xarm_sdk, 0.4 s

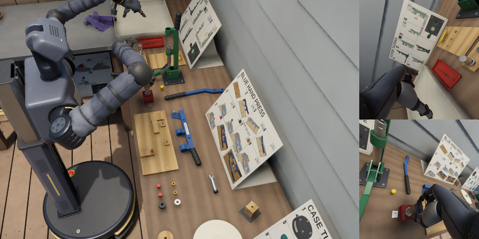R 434 102 113, 1 0 -100, 82 -57 0, 15, tips 13 26 124, 15 67 125, 7 45 63, -10 43 56, -22 41 51. L 491 575 193, 12 43 -90, -96 26 0, 70, tips 15 12 123, 16 -102 125, 6 -43 75, -10 -40 66, -22 -39 59. Base. Camera 218 -1043 1172, 21 62 -75, 95 -31 1
right.set_servo_cartesian([434.3, 102.4, 112.5, 179.8, -0.4, 55.0])
right.set_gripper_position(134)
right.move_thumb(13.3, 25.9, 124.1)
right.move_index(15.3, 66.8, 125.0)
right.move_middle(6.8, 45.1, 63.0)
right.move_ring(-10.5, 42.9, 56.1)
right.move_little(-21.9, 41.4, 51.4)
left.set_servo_cartesian([490.6, 574.5, 193.1, -179.9, 26.5, -105.2])
left.set_gripper_position(617)
left.move_thumb(15.0, 12.0, 123.1)
left.move_index(15.5, -102.1, 124.9)
left.move_middle(6.3, -43.2, 74.6)
left.move_ring(-10.1, -39.8, 65.7)
left.move_little(-21.6, -39.5, 59.1)
base.move(0.0, 0.0, 0.0)

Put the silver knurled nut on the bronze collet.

right.set_servo_cartesian([434.1, 101.0, 112.4, 180.1, 0.2, 97.2])
right.set_gripper_position(190)
right.move_thumb(14.0, 21.4, 124.1)
right.move_index(15.6, 70.3, 125.1)
right.move_middle(6.8, 45.2, 63.0)
right.move_ring(-10.7, 43.2, 55.9)
right.move_little(-21.3, 41.1, 51.6)
left.set_servo_cartesian([490.3, 574.0, 193.1, -180.0, 26.5, -105.2])
left.set_gripper_position(621)
left.move_thumb(15.6, 12.7, 123.4)
left.move_index(15.5, -105.4, 123.6)
left.move_middle(6.3, -43.2, 74.7)
left.move_ring(-10.1, -39.7, 65.6)
left.move_little(-20.9, -39.5, 58.4)
base.move(0.1, 0.0, 0.0)
